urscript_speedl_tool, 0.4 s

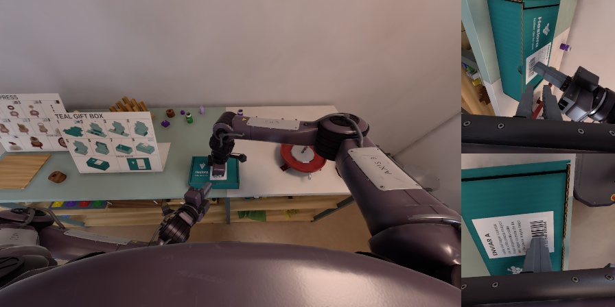R -63 612 332, -18 98 0, 1 0 -100, 0. L -87 568 244, 33 45 83, -1 -88 48, 13. Base. Head 0 54. Camera 700, 0 81 58, 100 0 0

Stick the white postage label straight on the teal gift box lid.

speedl(in_tool([0.004, 0.005, 0.023, 0.01, 0.00, 0.00]), a=5) # right
rq_move(254) # right
speedl(in_tool([0.001, 0.000, 0.001, 0.00, 0.00, 0.00]), a=5) # left
rq_move(224) # left
set_base([0.000, 0.000, 0.000])
set_head([0.00, 0.00])
